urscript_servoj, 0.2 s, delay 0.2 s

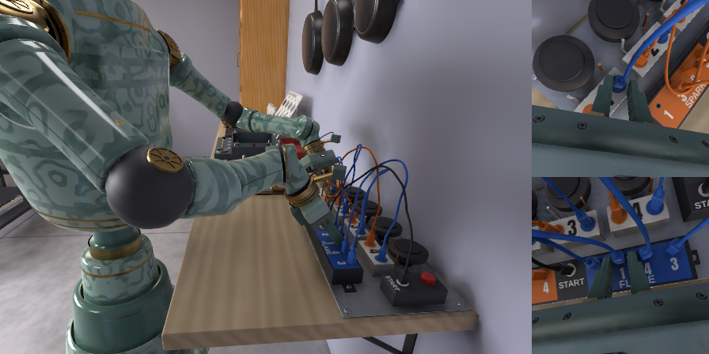R joints 61 23 -82 91 46 -75 86, 563 -56 877, 60 14 -79, 21 -98 -1, 21. L joints 43 39 -47 84 82 -62 -6, 579 208 876, 43 -45 -78, -74 -68 -2, 21. Torso joints 369. Base. Camera 463 -629 1214, -10 93 -34, 99 11 3
servoj([1.0696, 0.4024, -1.4333, 1.5820, 0.8050, -1.3148, 1.4949]) # right
rq_move(207) # right
servoj([0.7567, 0.6860, -0.8165, 1.4606, 1.4266, -1.0778, -0.1062]) # left
rq_move(207) # left
set_torso([0.369])
set_base([0.000, 0.000, 0.0000])

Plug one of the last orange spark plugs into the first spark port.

servoj([1.0767, 0.4494, -1.4106, 1.7143, 0.8551, -1.4267, 1.5506]) # right
rq_move(208) # right
servoj([0.7565, 0.7822, -0.7938, 1.5806, 1.4964, -1.1340, -0.0035]) # left
set_base([0.000, 0.000, 0.0001])
